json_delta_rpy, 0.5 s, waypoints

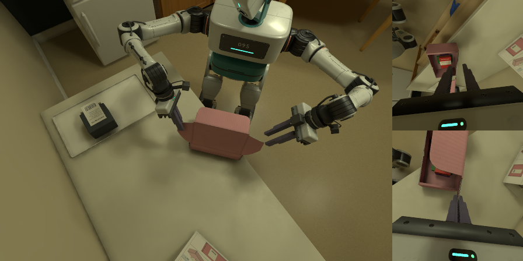R 541 -160 952, 23 36 -90, 97 2 26, 2. L 520 177 1010, 21 -53 -83, 97 21 11, 31. Base. Camera 885 -13 1808, -37 -9 -92, -27 96 1

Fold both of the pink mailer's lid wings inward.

{"right": {"position": {"x": 0.4, "y": 0.1, "z": -0.4}, "rotation": {"roll": -0.2, "pitch": -0.4, "yaw": 0.0}, "grip": 0.00}, "left": {"position": {"x": 10.9, "y": -13.9, "z": -43.4}, "rotation": {"roll": 14.6, "pitch": -6.0, "yaw": -10.7}, "grip": 0.22}, "base": {"forward": 0.1, "left": 0.0, "turn_left": 0.0}}
